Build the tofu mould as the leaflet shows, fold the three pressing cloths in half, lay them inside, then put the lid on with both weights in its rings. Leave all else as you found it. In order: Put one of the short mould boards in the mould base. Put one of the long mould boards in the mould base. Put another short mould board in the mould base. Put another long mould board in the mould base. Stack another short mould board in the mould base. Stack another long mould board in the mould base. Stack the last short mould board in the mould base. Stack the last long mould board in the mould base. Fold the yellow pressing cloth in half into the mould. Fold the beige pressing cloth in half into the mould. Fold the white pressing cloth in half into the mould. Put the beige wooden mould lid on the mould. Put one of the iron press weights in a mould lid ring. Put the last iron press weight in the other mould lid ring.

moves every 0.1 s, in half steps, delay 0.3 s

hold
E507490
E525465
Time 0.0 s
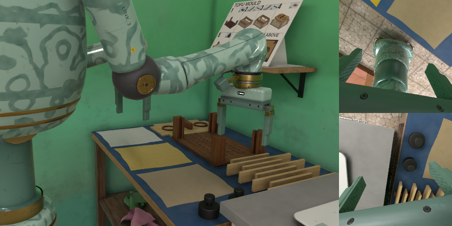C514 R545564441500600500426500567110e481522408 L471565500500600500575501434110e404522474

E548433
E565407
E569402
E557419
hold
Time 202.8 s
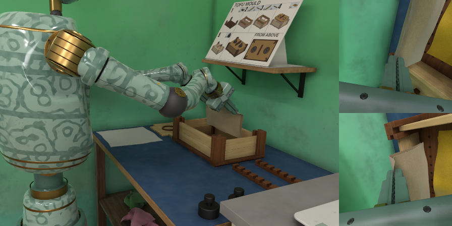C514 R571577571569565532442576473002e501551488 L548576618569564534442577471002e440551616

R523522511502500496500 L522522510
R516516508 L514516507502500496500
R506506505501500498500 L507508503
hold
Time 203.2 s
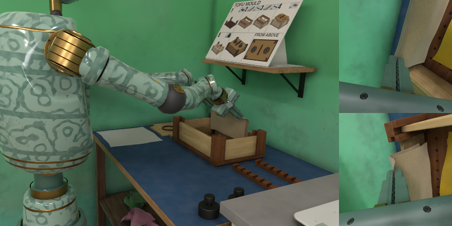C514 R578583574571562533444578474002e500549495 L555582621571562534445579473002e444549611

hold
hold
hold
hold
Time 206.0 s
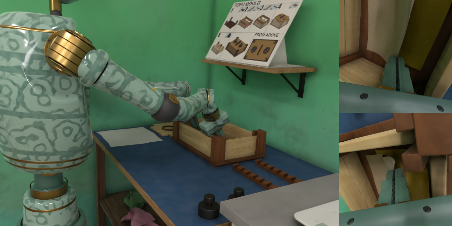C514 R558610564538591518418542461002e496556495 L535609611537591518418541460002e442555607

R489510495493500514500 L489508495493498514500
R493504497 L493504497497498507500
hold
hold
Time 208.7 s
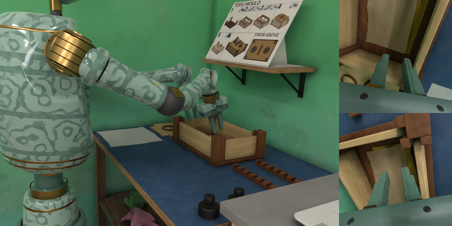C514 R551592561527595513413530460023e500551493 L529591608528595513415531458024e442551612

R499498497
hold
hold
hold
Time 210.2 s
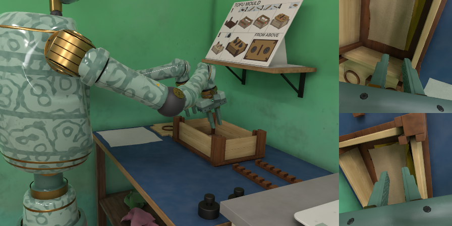C514 R550589561528595513414531460023e500551492 L527588607528595514415531458024e442552612

hold
R500498500
hold
hold
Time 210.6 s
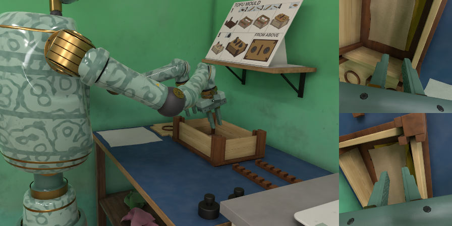C514 R550589561528595513414531460023e500551492 L528588607528595514415532459024e442557606

R485498489500500500504 L481498498501498498509
R471498477501500498510 L462498495502498496527
R452500461502498496500 L441498494503500495500
R442502450502498496505 L426498491503500495514
R440508445500500500500 L419508492503498495500
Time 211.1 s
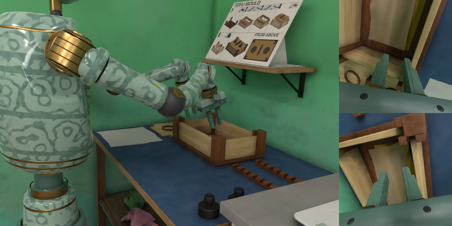C514 R549589560528595513414531460027e500552491 L527588607529595514415532458026e441558606

R442516446498500504505 L418518496501498498512
R443526448497500505500 L420530501499500502500
R445534449496500509504 L420538504498500504511
R447536448495500511500 L420542504497500505500
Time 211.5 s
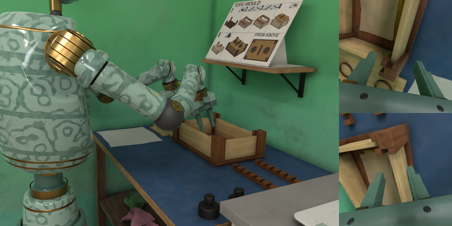C514 R539589551531594514415534460038e498559479 L513588606533593517417537459065e430568609

R450538447495500511505 L420542504497500505511
R450538447495500511500 L420544506497500505500
R449538449495500511500 L420544506497500507507e425524508
R451536454495500511500 L424544506494500513500
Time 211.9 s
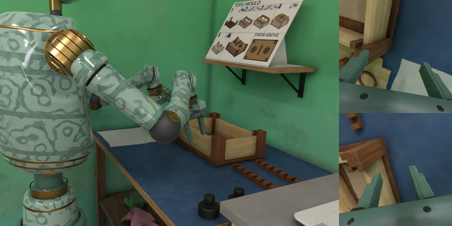C514 R528595541526596512413529459047e496565467 L497596606532593516417536458088e415577613

R457536460494500513500 L429546504491500518500
R464534465493500514500 L436548505488500525500
R467534471492500516503 L441548503485500531500
R472532475490500515500 L450546503485500531500
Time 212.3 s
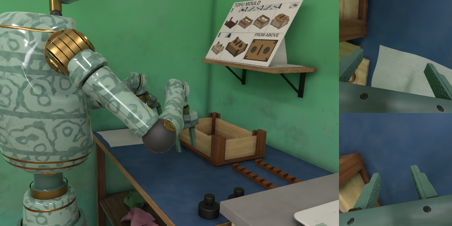C514 R518603531520598509412522458052e492568457 L481605608527595513415530457106e400581615

R476532480491500514500 L460542501488500525500
R482524487495500511500 L476532500492500516500
R490516493497500507500e491508500 L490522497496500509500
L498510499
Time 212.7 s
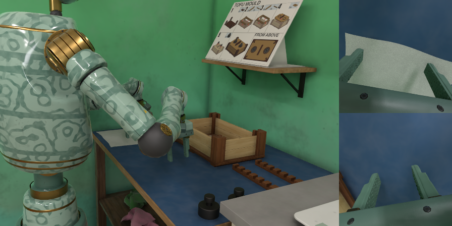C514 R511610524510599504410510458055e490569453 L469615608509600504411509455106e395581617

R498502499
hold
hold
L500506500
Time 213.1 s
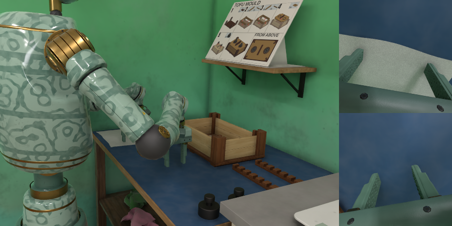C514 R508614523504600501410504457055e489570453 L465620608500600500411500455106e395581617

L500512500502502501500
L500516500
L499514502e499508488
L499508502
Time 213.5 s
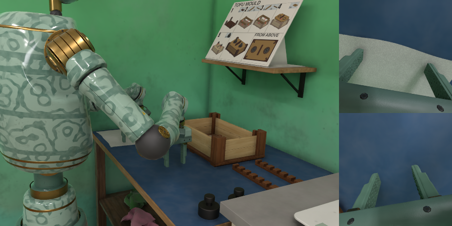C514 R508614523504600501410504457055e489570453 L466621608500600501410500456106e395581617

L500504500
L503504493
L509504482
L516504468
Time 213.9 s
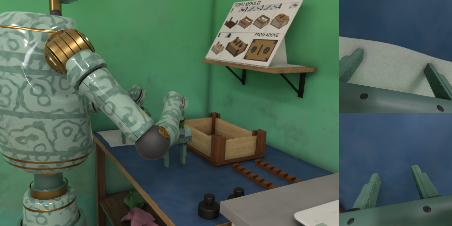C514 R508614522504600501410504457055e489570453 L466623609500600501410500456106e395582615

L519504456
L522506450
L522506449
L522506449
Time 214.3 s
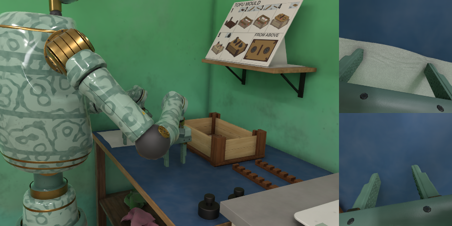C514 R508614523504600501410504457055e489570453 L468623605500600501410500456106e396583614

L522506450
L522506449e523510467
L522506449e522508464
L522506449
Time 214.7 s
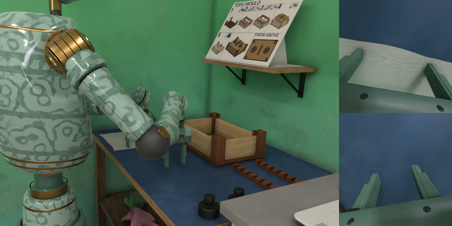C514 R508614523504600501410504457055e489570453 L472623595499600502410500456106e403584609

L521506448
L520506450
L522506449
L522506449498498499500
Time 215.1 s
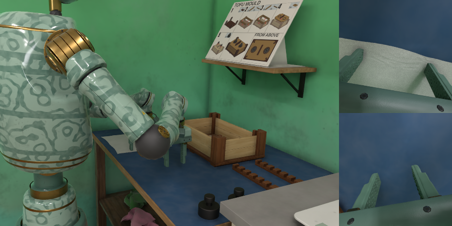C514 R508614523504600501410504457055e489570453 L477623586499600502410500456106e408584603

L522506449
L520506450
L520506450
L522506450
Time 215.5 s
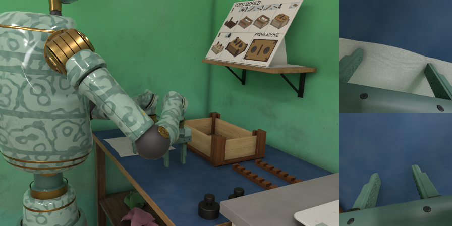C514 R508614523504600501410504457055e489570453 L481623578499600502410500456106e412584598

L522506449
L521506448
L520506450
L522506450
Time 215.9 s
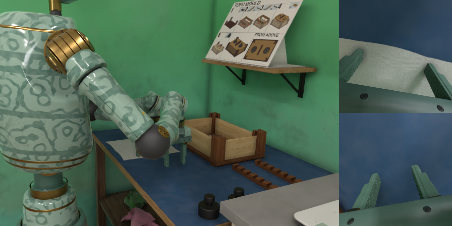C514 R508614523504600501410504457055e489570453 L485623570499600502410500456106e417583593

L522508450
L518508458
L512508466
L506508478
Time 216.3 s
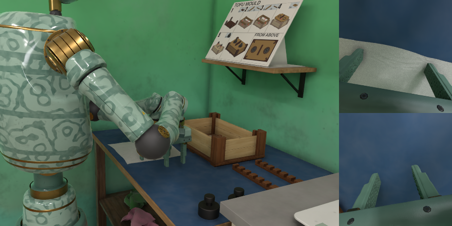C514 R508614523504600501410504457055e489570453 L489623561499600502410500455106e423582587

hold
hold
L499500493
R500500500501500503500 L498494495496500498497
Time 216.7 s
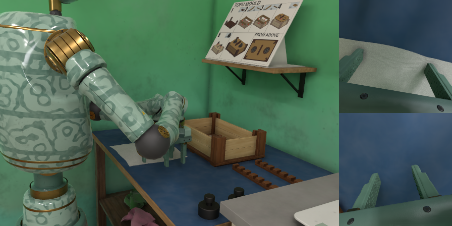C514 R508614523504600501410504457055e489570453 L491623556499600502410500456106e426580583

R496500503 L497484501
R494500508498500504500 L492474512496500498492
R489500519 L482474533498498499500
R483500532498500504500 L473480556500498500489e470516526
R477502544 L466488570
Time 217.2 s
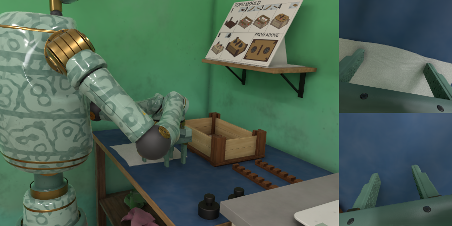C514 R508614523503600501410503457055e489570453 L491621556500600500410500456095e425581584

R473504551 L462494575500500500490e462510557
R473504556 L460498579e464496585
R469504560 L459502580500500500490e461492586
R469504560 L461504581
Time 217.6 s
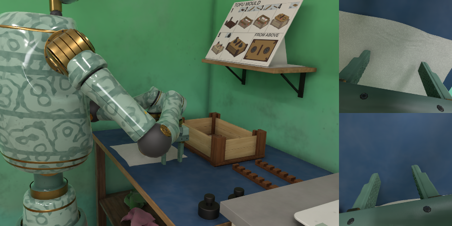C514 R505615529500600500410500457055e490571459 L486617565501600499411500455084e420583588

R469504560 L460504579502500501490
R471504560 L461502577
R471506557 L463504573e453496537
R477512542 L471514560e461502521
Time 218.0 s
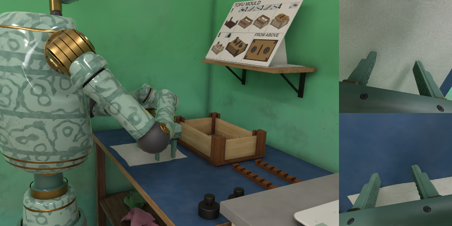C514 R499616541500600500410500457055e488572470 L478617582501600499411501455064e411583604

R484518528 L480522541e469506509
R491520518 L487522527e479504503
R494514513 L491516518
hold
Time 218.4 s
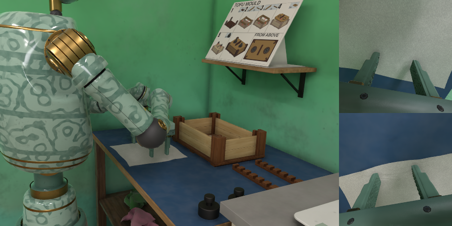C514 R493618552500600500410500457055e486573481 L471618597501600500411501455054e402582612

hold
L500498500500500500500
hold
hold
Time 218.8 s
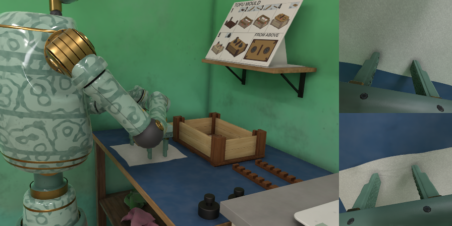C514 R492621555500600500410500457055e484574484 L469622601501600500411501455054e398583613

L498500499
R500500500
L499500497
hold
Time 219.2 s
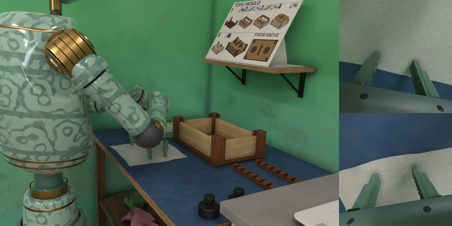C514 R492621555500600500410500457055e484574484 L469622601501600500411501455054e398583613

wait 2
R498502499 L499500502
R497506501 L498502504502500501500
R497512501498500499500 L499504502
R498514499 L500506500
hold
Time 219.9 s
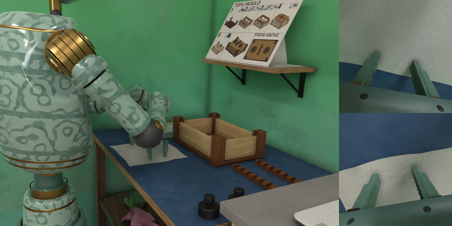C514 R492621555500600500410500457055e484574484 L469622601501600500411501455054e398583613

R500504500
R500504500500500500497
hold
R501504498500500500494 L500504500500500500490
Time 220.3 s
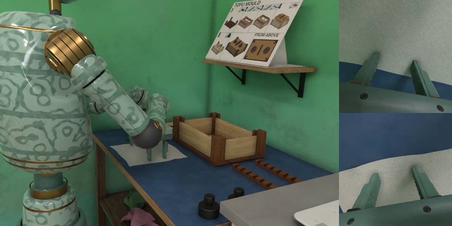C514 R492623555501600500410500457055e483574484 L469623601500600501411500455055e398583613

L500504500500500500490
hold
hold
R500504500500500500492 L500504500500500500495
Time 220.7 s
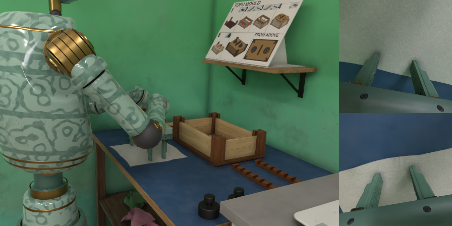C514 R492623555500600500410500457047e483574484 L469623601500600501411500455045e399583613

hold
R500504500500500500492 L500504500500500500490
L500504500500500500490
R501504498500500500493 L500504500500500500495
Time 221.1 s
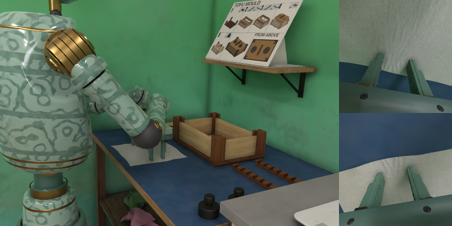C514 R492623555500600500410500457040e483574484 L469623601500600501411500455041e399583613

hold
R501504498500500500493 L500504500500500500490
L500504500500500500490
R501504498500500500492 L500504500500500500494
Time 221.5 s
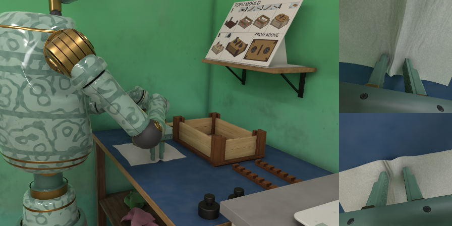C514 R492623555500600500410500457026e483574484 L469623601500600501411500455028e399583613

hold
hold
R501504498500500500495 L498504499500500500495
hold
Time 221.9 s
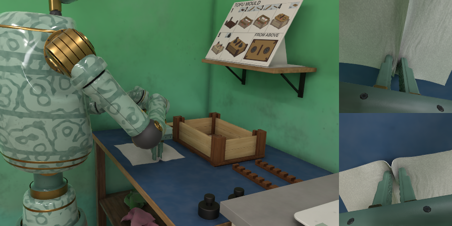C514 R492623555500600500410500457013e483574484 L469623601500600501411500455013e399583613

hold
hold
hold
hold
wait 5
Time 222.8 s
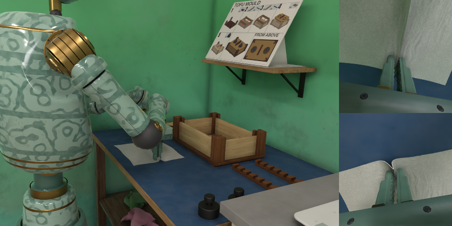C514 R492623555500600500410500457006e483575484 L469623601500600501411501455007e399583613

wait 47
R503496499500502496500 L500496500499500497500
R503486499501502494500 L502486501501500494500
R504472500505500489495e501502494 L504470500504500491495
R505462498507500486500 L507460499506500487500
R512456497509502482500 L514456498508500484500
R522456495510502480500 L521456497510500480500
R529456494511500477500 L529456494512500475500
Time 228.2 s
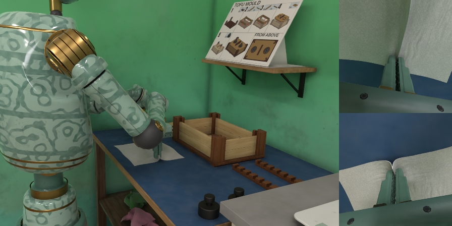C514 R492620555505600502410505458002e484575483 L469620601504600502411505455002e398583614

R536454490511500472500 L537454491513500473500e506506487
R540454490512500470500 L541454489514500471500
R541454489514500471500 L543454489514500471500
R541456489513500473500 L543456489514500471500
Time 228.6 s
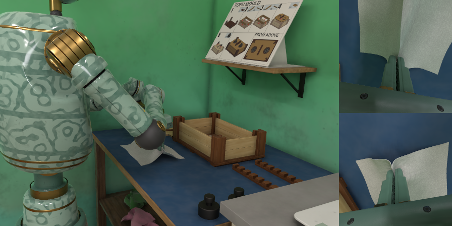C514 R497611555519598508411521459002e486573479 L474611601518598509413520456002e398582615

R543460489513500473500 L543458489513500473500
R545466490509500476500 L543464489511500477500
R545472490510500480500 L543472489510500480500
R543474489509498482500 L545476490509500482500
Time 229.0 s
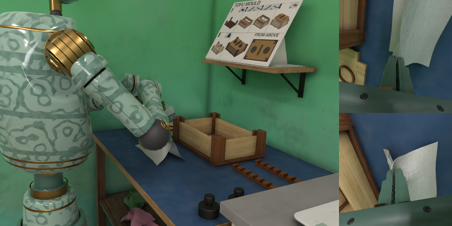C514 R505601552539591517418542462002e489572474 L482601599537591519419541459002e401583612

R543476489509500482500 L545476490509500482500
R543476489509500482500 L543474489509500482500
R540480490508500484500 L537478491509502482500
R529498494507500486500 L527496495507500486500
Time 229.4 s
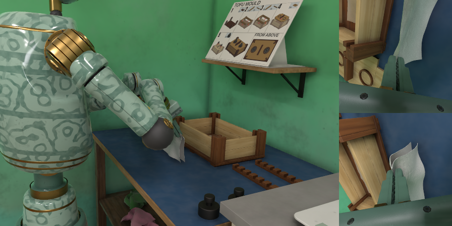C514 R514595550552582523425557465002e492569468 L492595597550583525426556463002e405582612

R515516501505500489500 L513516500505500489500
R507524503504500491500 L507524503504500491500
R503524504504500491500 L505526504504502491500
R496528498503500493500 L497528496503502493500
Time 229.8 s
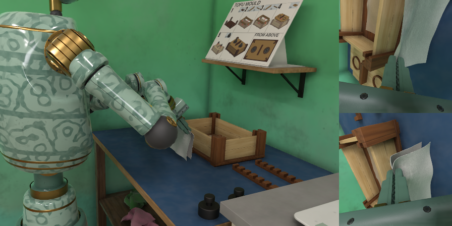C514 R523592548562574527433567469002e493567463 L500592595560574530434567466002e409580612

R487530494 L487530494
R480530490 L480530490
R475532488 L475530488
R473532487 L473532487
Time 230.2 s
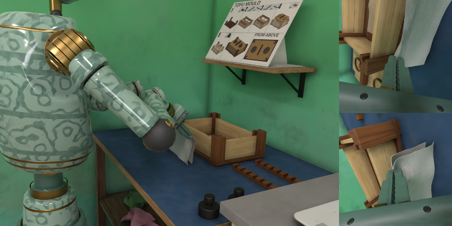C514 R523598549566570529437572470002e491569461 L500598595564570532437571469002e405581614

R473532487 L473530487499500502500
R473532487499500502500 L474530485
R473530487 L474530485499500502500
R469528485497500507500 L469528485497500505500
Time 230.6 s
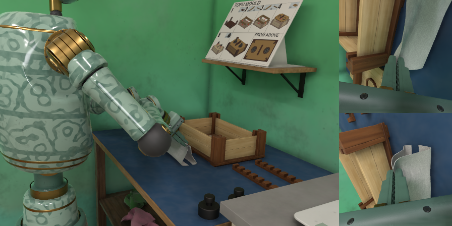C514 R519604547566570529437572470002e489571459 L496604593564570532437571469002e401582614

R466526484495500511500 L466526484495500511500
R464524483494500513500 L464524483493500514500
R464524483493500514500 L464524483493500514500
R464524483493500514500e494506495 L462524482493500514500
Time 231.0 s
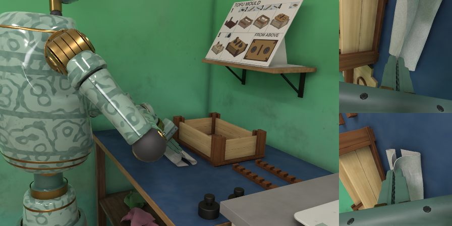C514 R513610544564571528436570469002e486574457 L490610590563572531436570468002e396584613

R466522484494500513500 L464522483494498513500
R471518486493500510500 L471518486495498511500
R478514490496500509500 L478514490496500509500
R487506494497500505500
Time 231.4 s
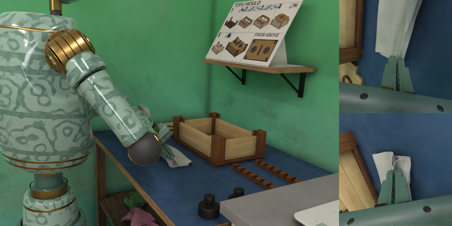C514 R506616540557578525429562467002e483576455 L483615587555579527429561465002e393585611

L496502498
R500500500
hold
hold
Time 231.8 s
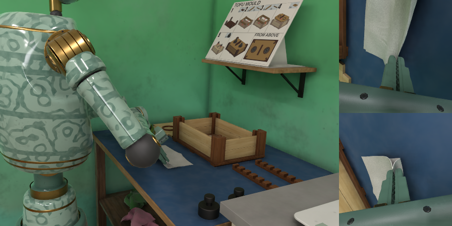C514 R501619538552583522425556465002e482577454 L478618584550583525426556463002e390587609

R504488502 L504490502e507496503
R509478504 L509478504e513496504
R516464508 L516464508
R521456508 L521456508
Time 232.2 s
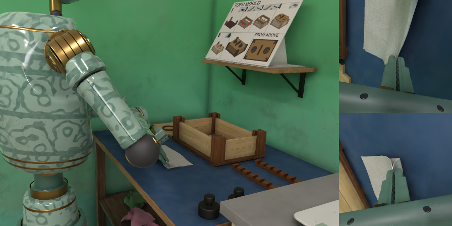C514 R501619538552583522425556465002e482577454 L478618584550583525426556463002e390587609

R523450509 L522450510
R523448511501500498500 L523448511
R527450513 L527450513503500499500
R531450515501500498500 L531450515
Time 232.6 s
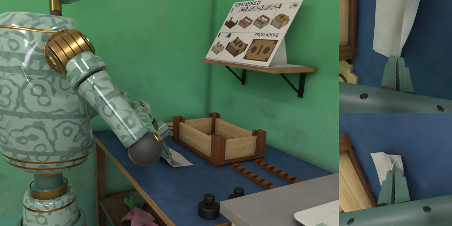C514 R505611540551583523425556465002e485575456 L482611586550583525426556463002e396586608

R536450517502500496500 L534452516502500496500
R538452518 L538452518
R540452519502500496500 L539452521502498496500
R541450520502500496500e526472519 L541450520502500496500
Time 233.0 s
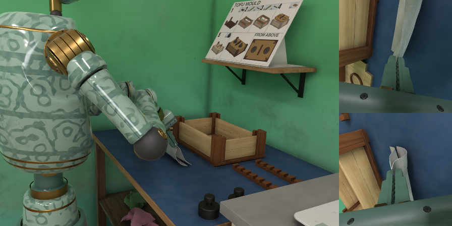C514 R510602542552582523426557465002e487573459 L487602588550583525426556464002e401585607

R540450519504500495500 L541452520503500495500
R540452519 L541452520503500495500
R543456521503500495500 L543456521503500495500
R549460523503500495500 L547460522503500495500
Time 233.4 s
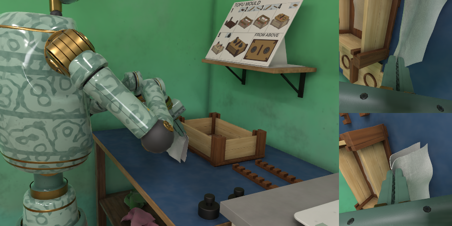C514 R518592546554581524427559466002e492569464 L495592592552581526427558464002e409583606

R551464524503500493500 L551466524503500493500
R552466525503500493500 L552468525503500493500
R552468525503500493500 L552468525503500493500
R552468525503500493500 L551468527503500493500
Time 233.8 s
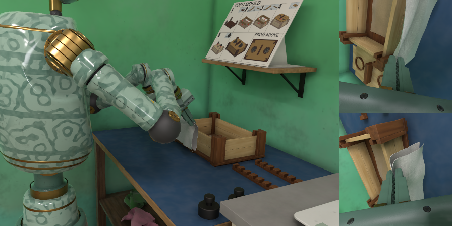C514 R527583550556579526429562467002e496563468 L504582597555579528429561465002e418578607

R552468525503500493500 L551468527503500493500
R552468525503500493500 L552470525503500493500
R552478525503498493500 L554478526504500491500
R552488525504498491500 L554488526504500491500
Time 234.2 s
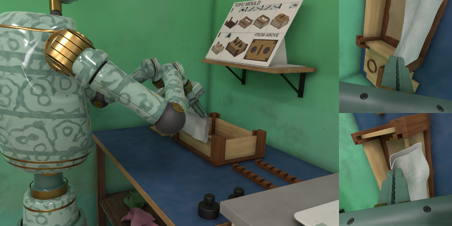C514 R539575556560575527432566468002e500557474 L517575603559575530433566466002e427570611

R554498526504500491500 L554496526503502493500
R554500526503500493500 L554500526503502493500
R554502526503500493500 L554502526503500493500
R552502525503500493500 L552504525503500493500
